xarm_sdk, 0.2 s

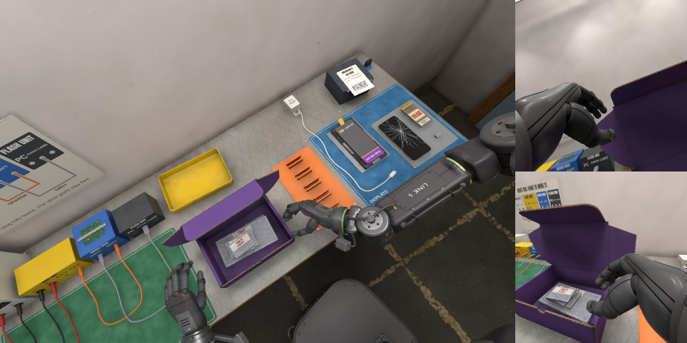R 444 -60 130, 24 70 -68, 97 -19 15, 27, tips 13 19 105, 17 59 105, 4 59 105, -10 59 103, -23 61 92. L 509 174 207, 71 -48 -52, -60 -3 -80, 28, tips 13 -19 104, 18 -59 105, 3 -59 105, -10 -60 102, -23 -61 92. Base. Camera 341 44 808, 37 -20 -91, -67 -73 -11
right.set_servo_cartesian([443.9, -60.3, 129.8, 167.4, -46.2, 87.8])
right.set_gripper_position(288)
right.move_thumb(13.1, 19.0, 104.6)
right.move_index(17.3, 59.1, 105.2)
right.move_middle(3.6, 58.8, 105.4)
right.move_ring(-10.3, 59.2, 102.6)
right.move_little(-23.4, 61.3, 91.8)
left.set_servo_cartesian([508.8, 174.2, 206.8, -123.1, -18.2, -112.9])
left.set_gripper_position(290)
left.move_thumb(12.5, -19.1, 104.5)
left.move_index(17.8, -59.1, 105.2)
left.move_middle(3.4, -59.4, 105.0)
left.move_ring(-10.5, -59.9, 102.1)
left.move_little(-23.1, -61.3, 92.1)
base.move(0.0, 0.0, 0.0)

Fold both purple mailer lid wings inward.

right.set_servo_cartesian([450.6, -94.3, 145.6, 169.0, -49.0, 84.6])
right.set_gripper_position(287)
right.move_thumb(13.1, 19.2, 104.2)
right.move_index(17.4, 59.2, 105.2)
right.move_middle(3.6, 58.2, 105.0)
right.move_ring(-10.3, 59.3, 102.6)
right.move_little(-23.4, 60.8, 91.8)
left.set_servo_cartesian([517.2, 203.0, 202.3, -130.2, -26.5, -112.7])
left.set_gripper_position(286)
left.move_index(17.7, -58.9, 105.2)
left.move_middle(3.4, -59.9, 105.0)
left.move_ring(-11.2, -59.5, 102.1)
left.move_little(-23.3, -61.5, 91.3)
base.move(-0.1, 0.1, 0.0)
